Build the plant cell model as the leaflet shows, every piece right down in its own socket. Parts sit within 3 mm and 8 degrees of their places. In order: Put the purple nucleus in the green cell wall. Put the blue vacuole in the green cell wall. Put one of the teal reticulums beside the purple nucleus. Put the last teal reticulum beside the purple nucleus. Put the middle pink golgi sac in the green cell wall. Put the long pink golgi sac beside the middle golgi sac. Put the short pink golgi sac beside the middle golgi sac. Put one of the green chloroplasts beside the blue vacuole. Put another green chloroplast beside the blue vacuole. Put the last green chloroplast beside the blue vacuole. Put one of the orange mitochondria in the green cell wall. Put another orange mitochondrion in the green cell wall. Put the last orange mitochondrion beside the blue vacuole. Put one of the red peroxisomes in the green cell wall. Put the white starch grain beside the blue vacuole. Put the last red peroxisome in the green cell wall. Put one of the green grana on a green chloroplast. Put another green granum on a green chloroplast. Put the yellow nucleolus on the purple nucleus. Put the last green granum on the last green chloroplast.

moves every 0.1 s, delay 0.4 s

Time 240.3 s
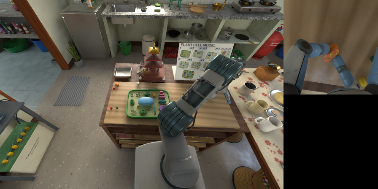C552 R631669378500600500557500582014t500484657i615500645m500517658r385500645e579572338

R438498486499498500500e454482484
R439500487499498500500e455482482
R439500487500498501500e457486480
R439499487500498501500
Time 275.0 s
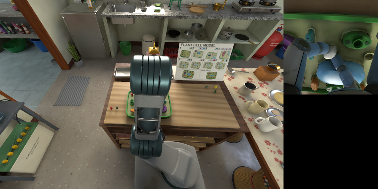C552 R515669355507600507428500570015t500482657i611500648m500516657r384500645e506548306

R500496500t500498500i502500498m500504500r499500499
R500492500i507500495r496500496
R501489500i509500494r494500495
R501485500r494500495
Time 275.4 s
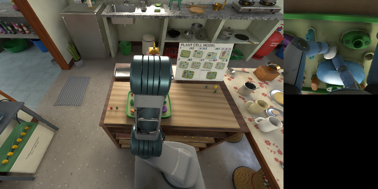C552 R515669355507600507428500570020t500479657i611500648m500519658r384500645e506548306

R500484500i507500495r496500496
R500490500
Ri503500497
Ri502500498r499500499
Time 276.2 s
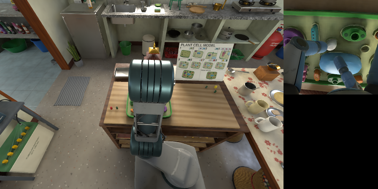C552 R515662355507600507428500570025t500478657i623500639m500522658r377500639e505546299

R468492502499499501500
R450497502498498501500
R439500503498497501500
R435500503498496502500
R435500503498496503500
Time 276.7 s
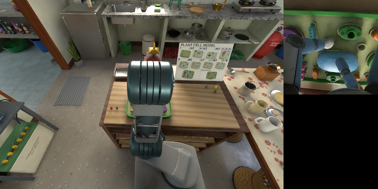C552 R512659355507600507428500570039t500470657i624500638m500529658r376500638e504546298

R435500503498497503500
R435500503498497502500e473512510
R436501503498497502500e472514511
R441502502498497503500e475514511
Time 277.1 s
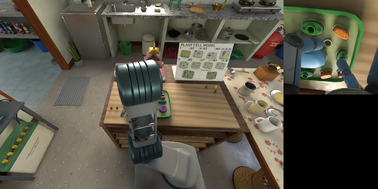C552 R488658357505600505426501567042t500469657i624500638m500531658r376500638e497547300

R451505502499497503500
R471511502
R488515501
R498511501500500501500
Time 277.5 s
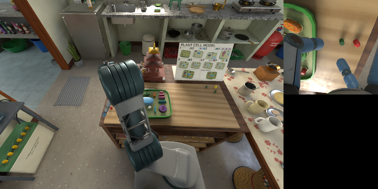C552 R461659359503600501423501564043t500469657i624500638m500531658r376500638e486552305

hold
hold
hold
hold
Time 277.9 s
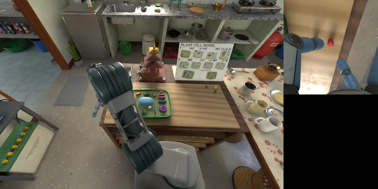C552 R447663359501600500421501562043t500469657i624500638m500531658r376500638e479557309

R501508500t500504500m500494500
R502515500
R501520500t500504500
R501520500t500504500m500494500
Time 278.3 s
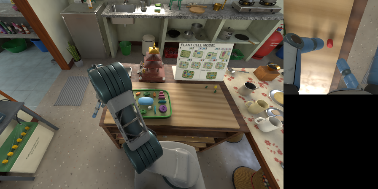C552 R446664359500600500421500562043t500469657i624500638m500531658r376500638e479557309

R500515500t500504500m500494500
R500508500t500504500
R500504500t500505500m500494500
Rt500504500m500494500
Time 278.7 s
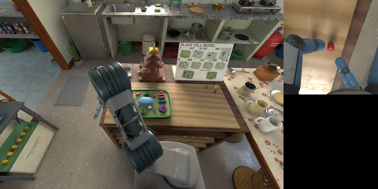C552 R447669359500600500421500562034t500473657i624500638m500526658r376500638e478559312

Rt500505500m500494500
Rt500505500m500494500
Rt500505500m500494499
Rt500501500m500498499
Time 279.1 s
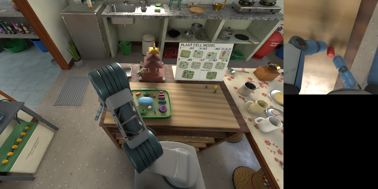C552 R447674359500600500421500562023t500478657i624500638m500520658r376500638e477561314

Rt500502498i498500501m500494496r501500501
Ri496500503r504500503
R500498500t500504498i495500505m500493497r505500504
R500489500i494500505m500495498r505500504
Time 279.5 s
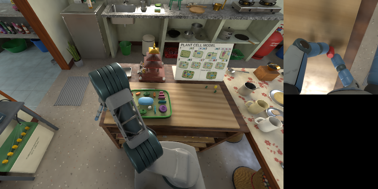C552 R447674359500600500421500562013t500483658i624500638m500514658r376500638e477561314

R503479500500499500500i494500505r507500505
R517471500500496500500
R534470500500493500500i495500504m500494498r505500504
R550480500499490500500
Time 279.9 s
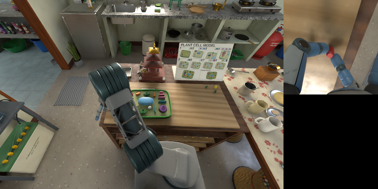C552 R447674359500600500421500562012t500482657i621500641m500513657r379500641e477561313

R560492501499488500500i497500502r503500502
R564499501500487499500
R564500500500487499500e525492494
R558501499499488499500
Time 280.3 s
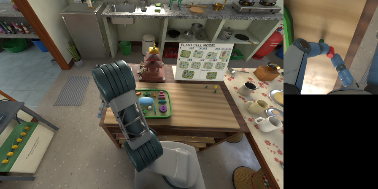C552 R454663359500600501418499557012t500483657i615500646m500514658r386500646e483555309

R548503500499490499500
R531509501500494499500
R516514500500497499500
R505510499
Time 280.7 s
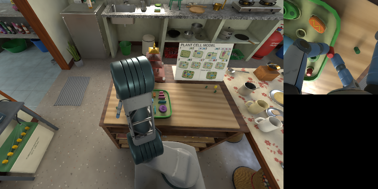C552 R480661359499600501409499541012t500483657i612500648m500513658r389500648e495549305

R501504500500500500500
R500500500
hold
hold
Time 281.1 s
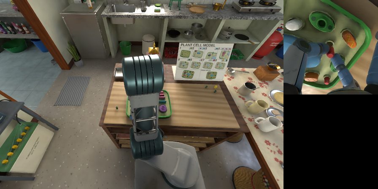C552 R494664358500600500405500531012t500483657i612500648m500513658r389500648e501548307

R500501500501500501500
R500503500501500502500
R500505500
R500507500
R500506500
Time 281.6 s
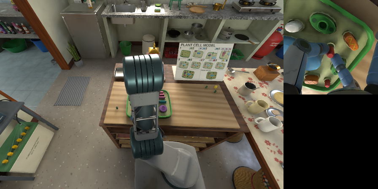C552 R494665358500600500405500531012t500483657i612500648m500513658r389500648e501549308

R500505500
R500505500
R500505500
hold
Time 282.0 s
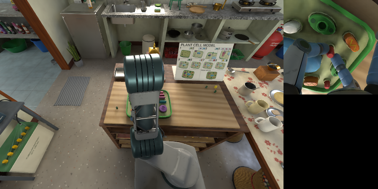C552 R494667358498600501405498531012t500483657i612500648m500513658r389500648e501549309

hold
hold
Rt500502499m500496498
R500500500501499500500t500499500m500501500
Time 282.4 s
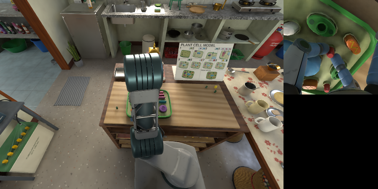C552 R494670358498600501405498531012t500483657i612500648m500513658r389500648e501550311

Rt500498500m500502500
Rt500496500m500504500
R501498500t500494500i503500498m500509499r496500498
R500495500t500496500i508500494m500507499r492500494
R500488500t500499500i509500493r491500493
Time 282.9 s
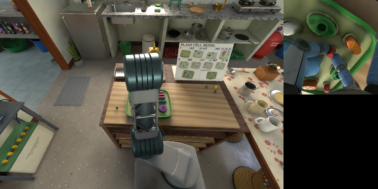C552 R494670359498600502405498530013t500482657i612500648m500514658r389500648e501550311

R500482500500501500500i509500493r492500493
R500486500i506500495r494500495
Rt500501500
hold
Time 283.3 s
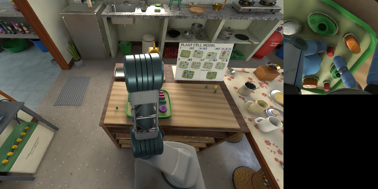C552 R494668358498600502405498530026t500477657i616500645m500521658r384500645e501549310

Ri501500499r499500499
R500499500t500493500m500506500
R496495500m500507500
R488490500
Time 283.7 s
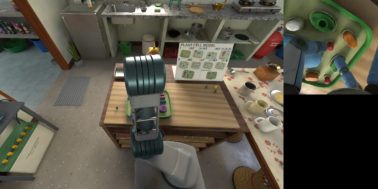C552 R494664359498600502405498531025t500478657i623500639m500522657r377500639e502548306

R471492500499500500500
R454497500t500499500
R444501500499500499500
R441500500
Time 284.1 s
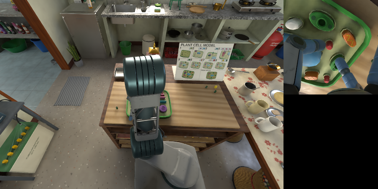C552 R493662359498600502405498531036t500472657i624500638m500527657r376500638e501548306

R446500500500499499500
R455501500
R472506500
R487510500500500501500
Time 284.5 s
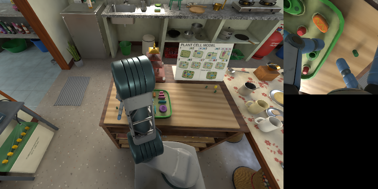C552 R474661359499600500405499532039t500471657i624500638m500529657r376500638e495549306

R497508501
hold
R501500500
hold
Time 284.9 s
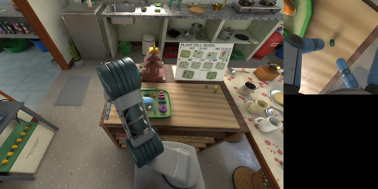C552 R458663359501600500405501531039t500471657i624500638m500529657r376500638e486553309

R500501500t500504500m500495500
R500507500
R500515500t500504500m500495500e494507504
R501520500t500504500m500495500
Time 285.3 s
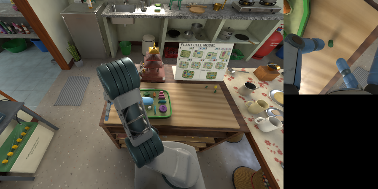C552 R457664359500600500405500531039t500471657i624500638m500529657r376500638e485554310

R500520499t500504500m500495500
R501515500t500504500m500495500
R500509500t500505500m500495500
R500504500t500505500m500495500
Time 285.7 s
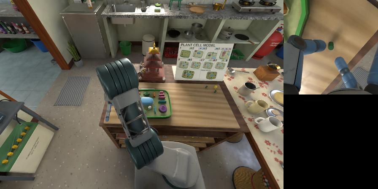C552 R457668359500600500405500531031t500475657i624500638m500525657r376500638e484555311

Rt500505500m500495500
Rt500505500m500495500
Rt500505500m500495500
Rt500505500m500495500
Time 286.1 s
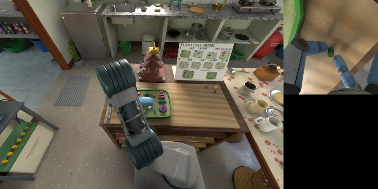C552 R457674359500600500405500531020t500480657i624500638m500519657r376500638e482558314

Rt500501500m500498499
Rt500502498i498500502m500495497r504500503
Ri496500504r505500504
R500499500t500505498i495500504m500493497r505500504
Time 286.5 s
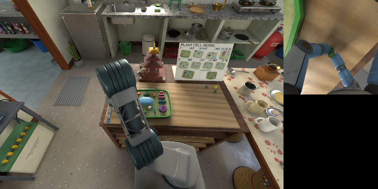C552 R457674359500600500405500531010t500485658i624500638m500514658r376500638e482558314

R500491500i495500504r503500503
R502482500r503500503
R510472503i494500504r504500503
R521468507i494500505r506500505
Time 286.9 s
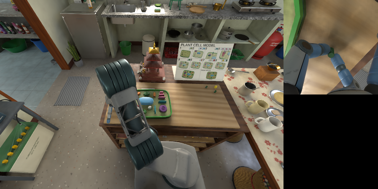C552 R457674359500600500405500531009t500485657i622500640m500513657r380500641e482558314

R535477513
R545489516
R545497516i501500499
R539499513i504500497r499500499
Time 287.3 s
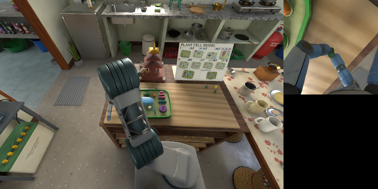C552 R460665360500600500405499531008t500486658i616500645m500514658r384500644e485555311

R528500509
R519500507
R510500504r501500501
hold
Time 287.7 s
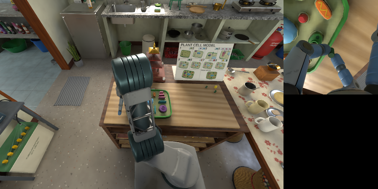C552 R477661366499600500405499531008t500486658i613500647m500514658r387500648e494551311

hold
Rr498500499
R500501500r496500497
R501502500501500503500
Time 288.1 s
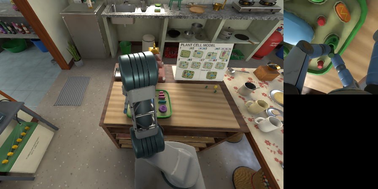C552 R484661368499600500405499531008t500486658i616500645m500514658r386500647e498551313

R502503499502500506500
R502504500502500505500
R501506500
R500506500
